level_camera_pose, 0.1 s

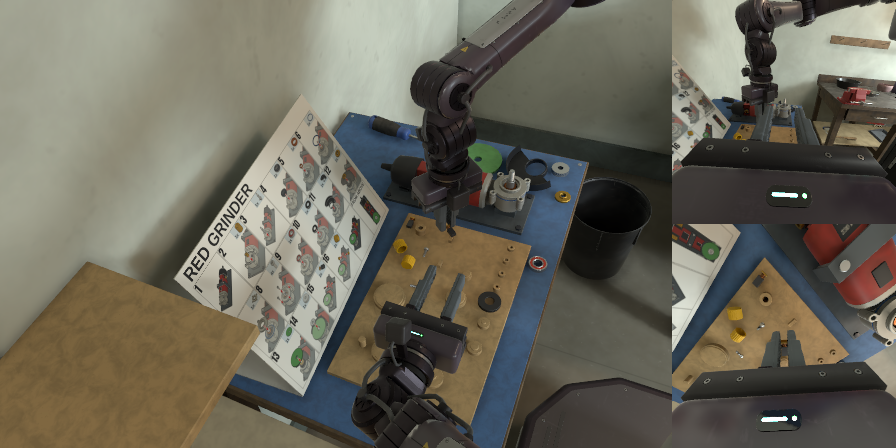R 102 823 705, 0 100 0, 91 0 42, 9. L 71 685 480, 43 0 90, 90 0 -43, 30. Base. Camera 898, -9 75 66, 99 12 0
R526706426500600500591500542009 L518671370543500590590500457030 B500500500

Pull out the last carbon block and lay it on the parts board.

R528708422500600500600500499006
